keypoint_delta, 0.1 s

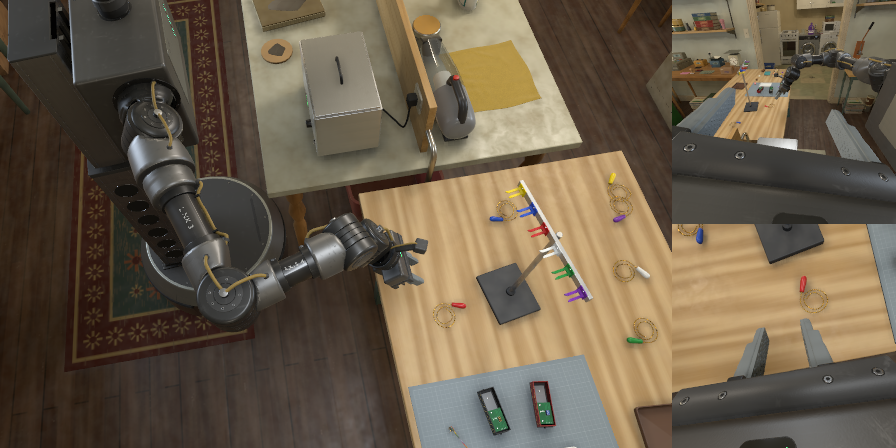R 152 1119 420, 57 82 2, 17 -9 -98, 39. L -115 723 1081, 28 11 -95, -93 28 -24, 110. Base. Camera 1263, -2 90 43, 100 2 0

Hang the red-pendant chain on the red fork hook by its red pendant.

R531537496512496483493499481 L500500500500500500500500500
